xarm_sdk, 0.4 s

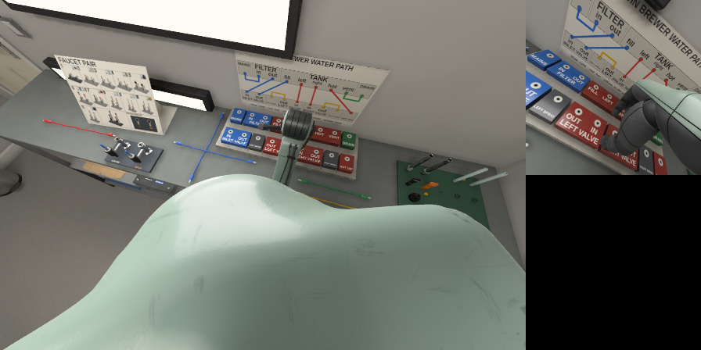R 453 -261 1055, 1 1 -100, 80 -60 1, 29, tips 19 23 149, 19 89 150, 8 52 89, -13 48 80. Base. Camera 86 -20 1641, 38 -14 -91, -34 -94 0
arm.set_servo_cartesian([453.5, -260.6, 1054.8, 179.5, -0.7, 53.2])
arm.set_gripper_position(212)
arm.move_thumb(19.2, 22.9, 148.6)
arm.move_index(19.4, 89.2, 150.3)
arm.move_middle(8.1, 52.2, 89.4)
arm.move_ring(-13.3, 48.2, 79.8)
base.move(0.0, 0.0, 0.0)

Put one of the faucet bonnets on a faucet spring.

arm.set_servo_cartesian([369.5, -382.5, 1052.9, 179.7, -0.3, 38.5])
arm.set_gripper_position(213)
arm.move_thumb(19.4, 22.2, 148.6)
arm.move_index(19.4, 89.0, 150.2)
arm.move_middle(8.1, 52.2, 88.7)
arm.move_ring(-13.3, 48.1, 80.0)
